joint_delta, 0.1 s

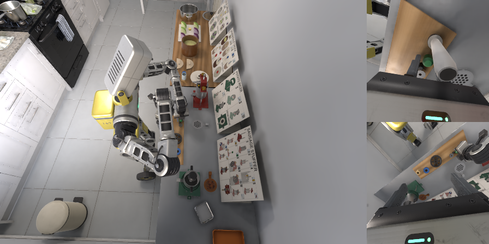R joints 121 40 -76 124 -50 102 -58, 260 -120 380, 0 1 -100, 50 87 1, 110. L joints 75 28 -102 107 72 -75 0, 366 69 26, 0 -1 -100, 99 13 0, 36. Torso joints 471. Base. Camera 278 -566 1161, 8 47 -88, 99 -11 3

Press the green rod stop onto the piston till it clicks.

L497500498498496503500500
